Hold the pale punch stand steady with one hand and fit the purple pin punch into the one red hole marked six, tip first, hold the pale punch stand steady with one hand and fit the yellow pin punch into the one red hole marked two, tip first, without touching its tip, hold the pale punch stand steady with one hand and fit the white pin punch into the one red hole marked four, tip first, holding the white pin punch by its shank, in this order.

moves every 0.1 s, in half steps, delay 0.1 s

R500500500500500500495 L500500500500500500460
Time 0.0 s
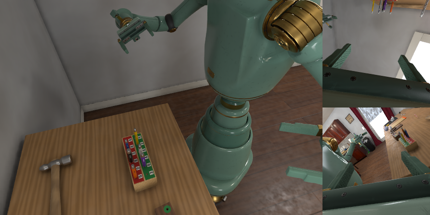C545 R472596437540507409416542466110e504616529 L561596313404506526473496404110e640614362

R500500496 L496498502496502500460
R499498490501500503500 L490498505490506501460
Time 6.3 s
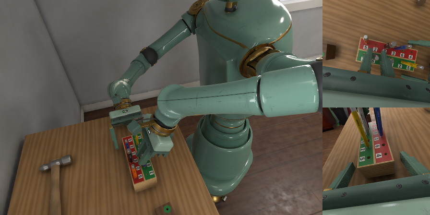C545 R468648354530539413406500467105e477631469 L478631327453587483466500594018e564553312

hold
hold
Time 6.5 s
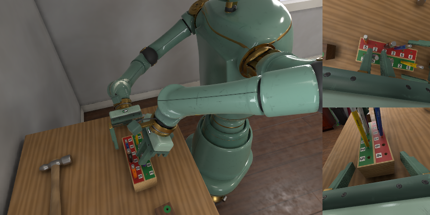C545 R468648354530539413406500467105e477631469 L478631327453587483466500594018e564553312

R502500501500500500460 L502500501500500500481
R502500501500500500460
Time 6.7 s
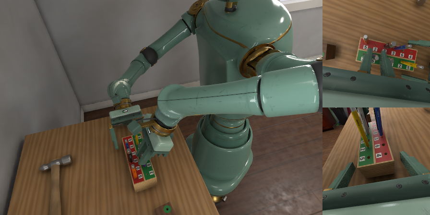C545 R468648354530539413406500467105e477632469 L478631327453587483466499594018e564553312

R502500501500500500462
hold
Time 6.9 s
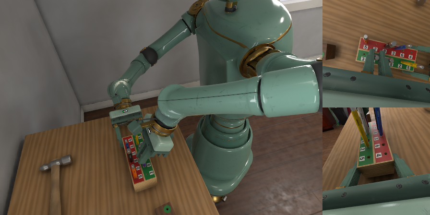C545 R468648354530539413405500467070e477632469 L478631327453587484466499594010e564553312

hold
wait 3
L500484500
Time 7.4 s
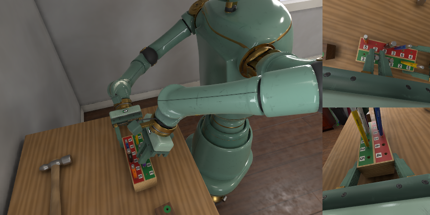C545 R468648354530539413405500467070e477632469 L478631327453587483466500594010e564553312

L500470500
L500460500
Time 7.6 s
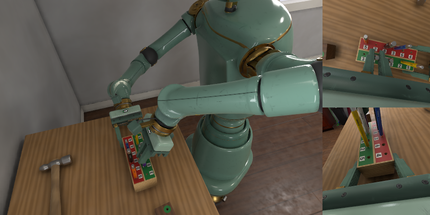C545 R468648354530539413405500467070e477632469 L478631327453587483466500594010e565552312

L500458500
L500454500
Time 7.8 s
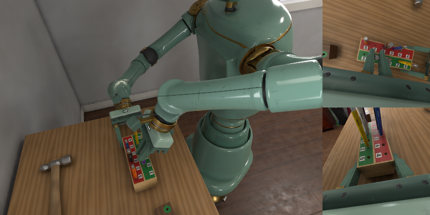C545 R468648354530539413405500467070e477632469 L478625327453587484466499594010e567550313

L500448500
L499434502
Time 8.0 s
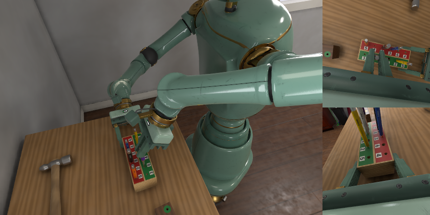C545 R468648354530539413405500467070e477632469 L478620327453587484466499594010e569548314

L499420502e518480513
L496410502e515476517
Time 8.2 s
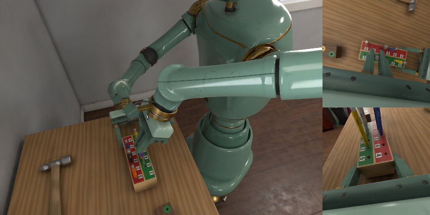C545 R468648354530539413405500467070e477632469 L478615327453587484466499594010e570547315

L489412510e502472523
L469440535
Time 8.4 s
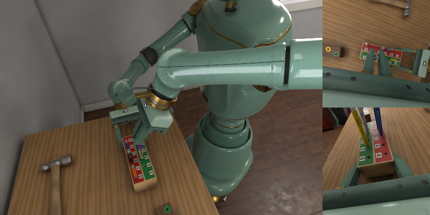C545 R468648354530539413405500467070e477632469 L478603328453587484466499594010e572543318

L448472560e439474530
R499498502 L436498571e419494520
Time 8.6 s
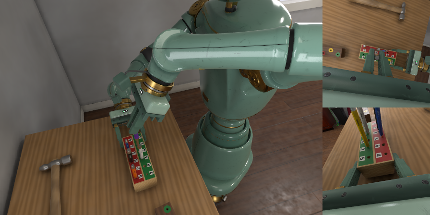C545 R468648354530539413405500467070e477632469 L475599331453587484466499594010e569541320

L440512569e418516507
L461538547e439532492
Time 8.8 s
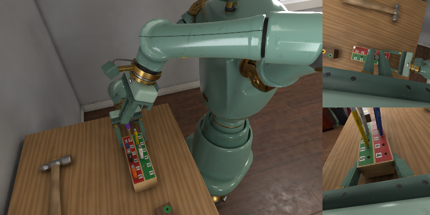C545 R468648354530539413405500467070e477632469 L468598338454587483466500594010e561540322

L483564523e462534485
R502498501 L497578505e477530483
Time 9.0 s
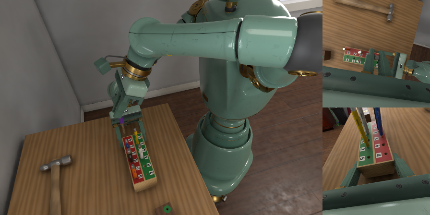C545 R468648354530539413406500467070e477632469 L464601344454587483466500594010e553543322

L502576501e481526486
L503562502e482522491
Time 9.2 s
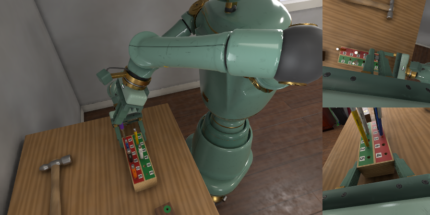C545 R468648354530539413406500467070e477631469 L463612344453587483466499594010e550547320

L503546502e487516494
L503522502
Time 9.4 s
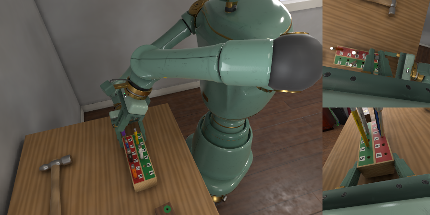C545 R468648354530539413406500467070e477631469 L463617344453587483466499594010e549548320

L502506501
hold
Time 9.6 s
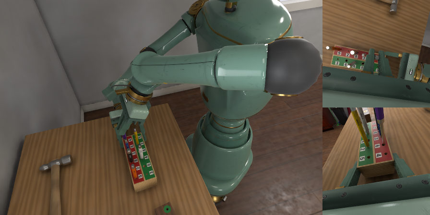C545 R468648354530539413406500467070e477632469 L463620344453587484466499594010e548549319

hold
L503498499
L504500500
